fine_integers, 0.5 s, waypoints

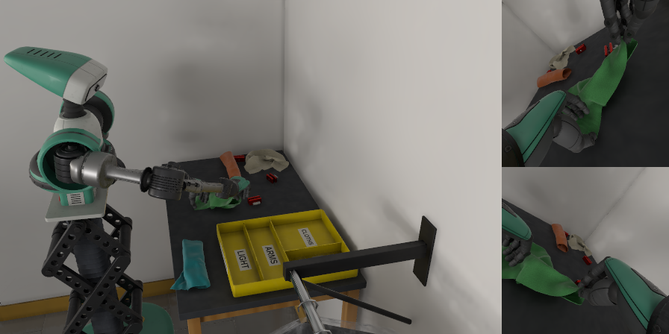R 552 42 84, 19 35 -92, 45 80 40, 0, tips 15 42 125, 22 54 126, 4 52 126, -13 47 122, -27 49 109. L 405 130 20, 3 3 -100, -80 -60 -5, 37, tips 15 -21 124, 21 -73 126, 4 -73 125, -12 -74 122, -27 -76 109. Base. Camera 319 -1562 1069, 16 87 -47, 98 -19 -3
55187,4227,8409,7609,28909,6061,0,1477,4177,12509,2164,5367,12623,404,5250,12585,-1268,4698,12197,-2718,4913,10950,40468,13050,1960,-27693,13867,-223,3697,1485,-2078,12448,2106,-7298,12559,421,-7251,12512,-1224,-7368,12195,-2734,-7563,10906,0,0,0

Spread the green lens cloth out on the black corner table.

55258,4149,8389,7606,28909,6059,0,1723,6216,11707,2015,4154,12149,453,4597,12262,-1266,4783,12193,-2711,4910,10950,40468,13050,1560,-27688,13878,-235,3730,1486,-2036,12426,2109,-7292,12562,424,-7259,12508,-1220,-7374,12192,-2737,-7573,10905,-1,-11,-2
